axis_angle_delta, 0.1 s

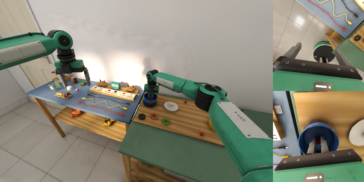R 788 -184 63, 1 0 -100, -27 -96 0, 15. L 633 262 314, 0 0 -100, 0 -100 0, 110. Base. Camera 145 -8 583, 82 -8 -56, -9 -100 0

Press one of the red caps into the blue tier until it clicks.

right position: 0.0 0.0 0.1; rotation: 0.72 0.68 0.14 0.1; gripper: 0.0
left position: 0.0 0.0 0.1; rotation: 0.16 -0.99 0.02 0.1
base: 0.0 0.0 0.0
